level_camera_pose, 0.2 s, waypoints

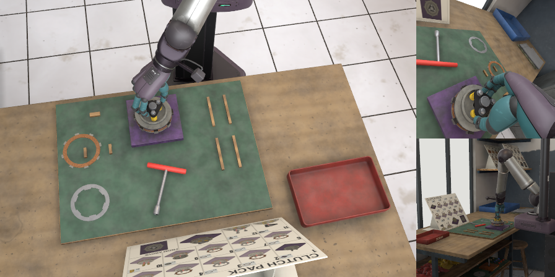R -105 1026 580, 0 100 0, -76 0 -65, 46, tips 15 15 125, 23 77 126, 7 77 125, -10 43 56, -22 42 51. Base. Camera 1949, 4 90 42, 100 -4 0
R474756395500600500424500435046t500500500i500500500m500500500r500500500l500500500 B500500500

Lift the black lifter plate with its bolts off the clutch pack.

R474757395500600500424500435032t501514498i499492499m500493498
